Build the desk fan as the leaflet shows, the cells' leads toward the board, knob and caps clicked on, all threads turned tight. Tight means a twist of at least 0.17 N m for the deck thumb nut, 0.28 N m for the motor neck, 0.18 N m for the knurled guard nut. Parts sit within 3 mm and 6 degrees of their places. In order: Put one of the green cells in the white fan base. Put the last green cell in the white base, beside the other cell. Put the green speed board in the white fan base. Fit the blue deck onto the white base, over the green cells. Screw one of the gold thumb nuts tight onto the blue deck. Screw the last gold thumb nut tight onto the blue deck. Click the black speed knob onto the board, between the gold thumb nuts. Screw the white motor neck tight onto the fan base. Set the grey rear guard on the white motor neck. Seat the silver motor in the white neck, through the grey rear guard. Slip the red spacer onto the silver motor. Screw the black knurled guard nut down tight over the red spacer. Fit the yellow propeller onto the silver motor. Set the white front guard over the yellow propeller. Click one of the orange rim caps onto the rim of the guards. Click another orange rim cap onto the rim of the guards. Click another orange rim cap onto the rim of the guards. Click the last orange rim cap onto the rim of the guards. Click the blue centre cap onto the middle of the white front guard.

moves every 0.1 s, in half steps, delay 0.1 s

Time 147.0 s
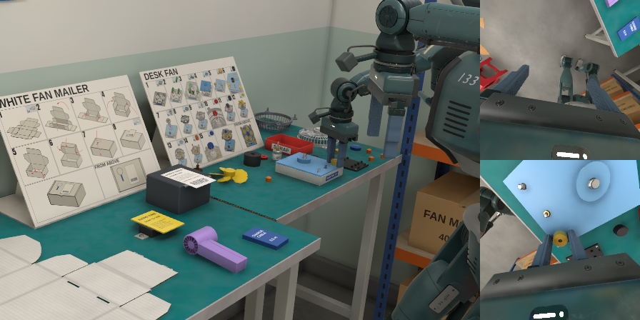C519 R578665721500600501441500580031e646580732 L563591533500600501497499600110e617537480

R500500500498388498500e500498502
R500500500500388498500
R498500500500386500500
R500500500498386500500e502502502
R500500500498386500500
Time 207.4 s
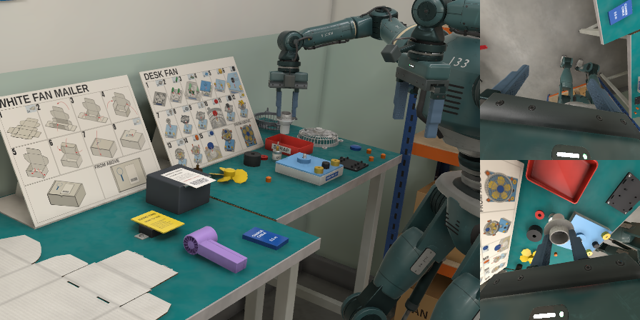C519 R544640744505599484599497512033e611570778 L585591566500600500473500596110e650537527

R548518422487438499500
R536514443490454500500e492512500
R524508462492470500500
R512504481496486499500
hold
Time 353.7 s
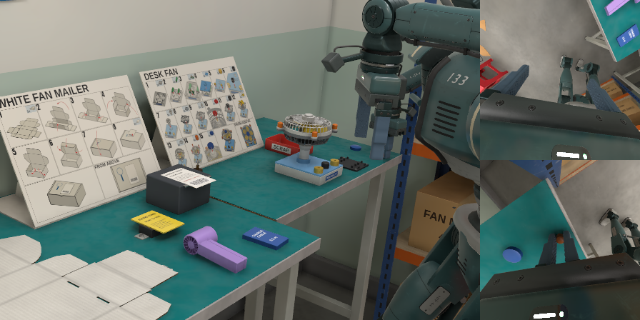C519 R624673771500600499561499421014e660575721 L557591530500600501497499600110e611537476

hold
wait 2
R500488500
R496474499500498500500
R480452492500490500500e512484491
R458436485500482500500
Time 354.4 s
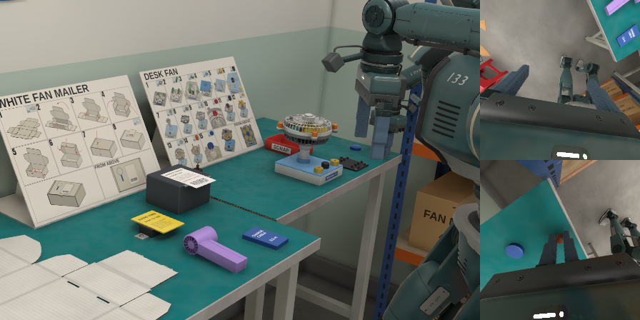C519 R623669771501600499563499422014e660574721 L557591530500600500497499600110e611537476

R434432478500478500500
R416434472500478500500
R405440468500474500500
R402446466498470500500e471496515
R400452465498464500500e465506518
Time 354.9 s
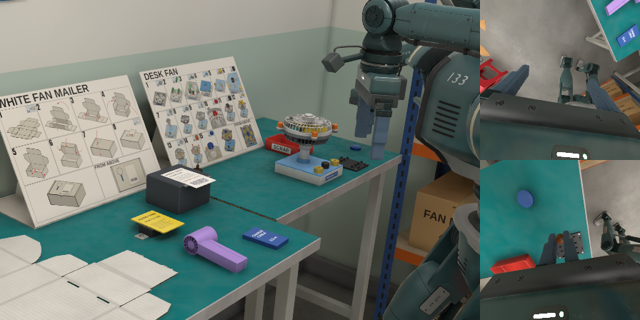C519 R602651763501600500579500438014e658567721 L557591530500600500497500600110e611537476

R398456465500456500500e456512522
R398462463500450500500
R395464462498446500500
R397466459498442500500
R399468461500444500500
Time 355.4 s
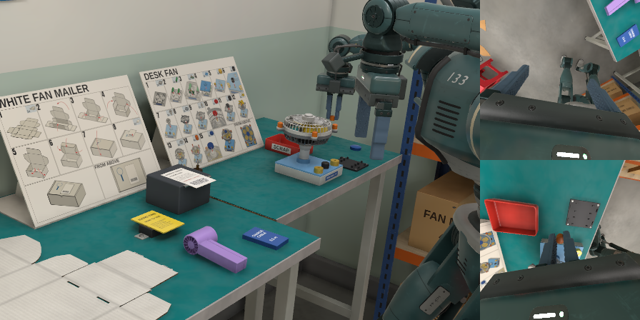C519 R575639753501600499598499479014e645570727 L557591530500600500497500600110e611537476

R406474464500452500500
R420480471500464500500
R442486478500476500500
R462492484500488500500
R480498492
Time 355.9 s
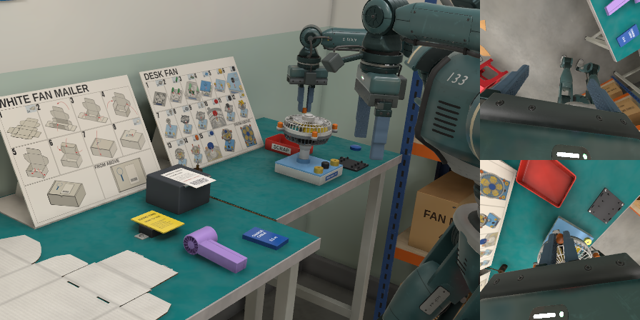C519 R553633744501600500599499515014e626576731 L557591530500600500497500600110e611537476

hold
R500500500
hold
R500500500500498500500
R502504498
R503508497
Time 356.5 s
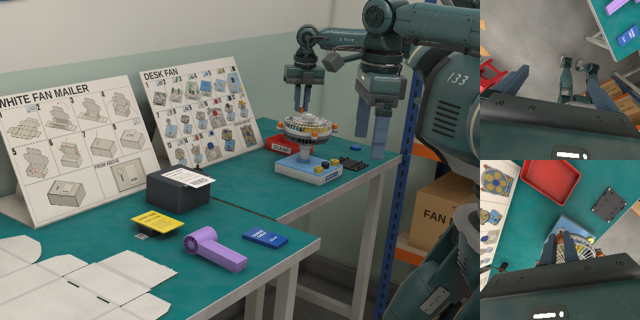C519 R552633744501600500599499516014e625576731 L557591530500600501497499600110e611537476

R503508497
R502508500
R502508500
R500510500
R500510500
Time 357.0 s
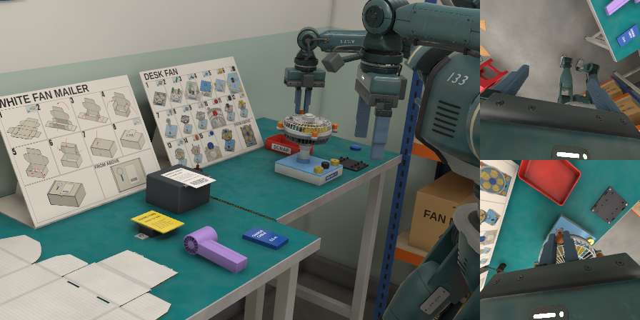C519 R553635743501600500599499516014e626576731 L557591530500600501497499600110e611537476

R500508500
R500508500
R500508500
R500508500
R500508500
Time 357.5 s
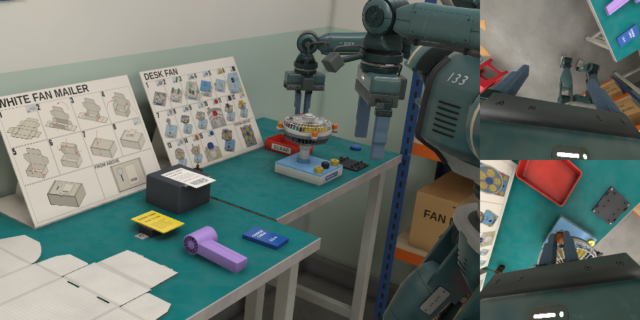C519 R553638744501600500599499516014e626576731 L557591530500600501497499600110e611537476

R500506500
R500506500
R500500500
hold
hold
hold
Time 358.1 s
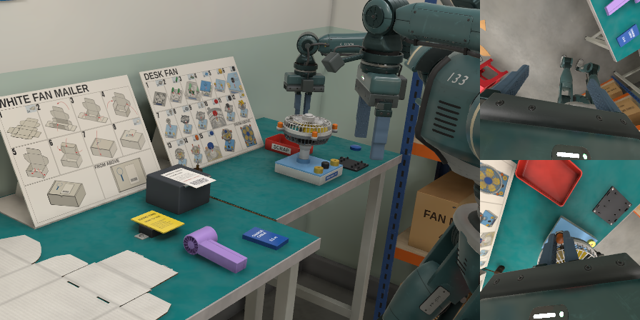C519 R553639743501600500599499516014e626576731 L557591530500600501497499600110e611537476

hold
hold
R500502500
R500508500
R500514500
R500516500
R500516500
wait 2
R500500500
R500498500
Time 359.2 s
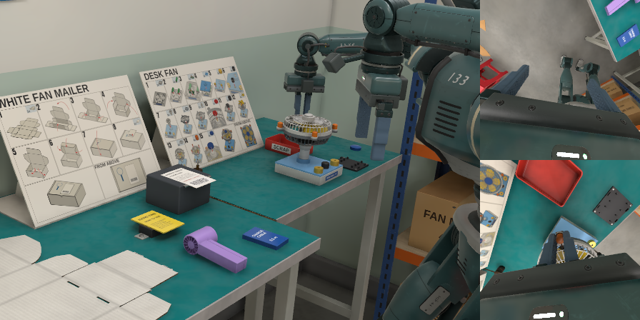C519 R553639744501600500599499516014e626576731 L558591529500600501497499600110e611537476

hold
hold
hold
hold
R500498500500500500510
R500498500500500500509
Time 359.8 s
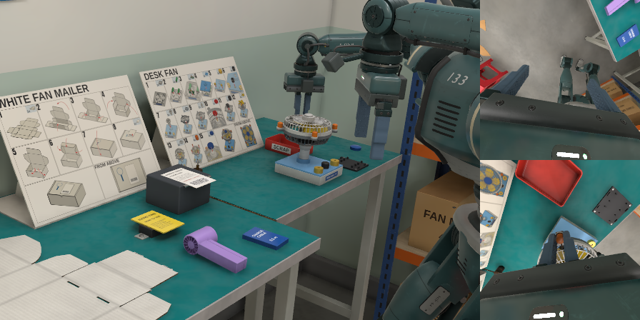C519 R553639744501600500599499516014e626576731 L557591530500600501496499600110e611537476

hold
hold
R500488500
R500466500
R507450505500502500500
